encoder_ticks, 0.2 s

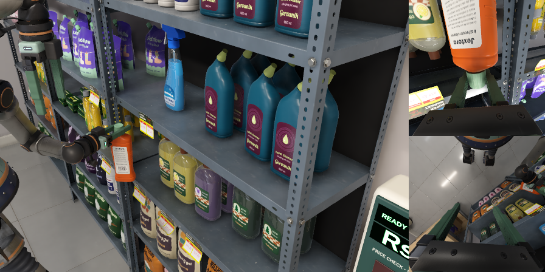R joints 150 0 -119 61 -27 101 -128, 384 0 547, 0 0 -100, 0 100 0, 80. L joints -10 34 -18 128 -63 -99 76, 362 449 254, 43 90 -1, -90 43 1, 35. Torso joints 364. Camera 819 -697 863, -12 87 -48, 99 13 -1
3751,2044,697,2747,1745,3201,593,80,1936,2436,1844,3500,1335,925,2908,35,364

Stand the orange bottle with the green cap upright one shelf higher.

3751,2046,697,2749,1745,3199,593,80,1974,2309,1834,3563,1222,923,2752,30,364
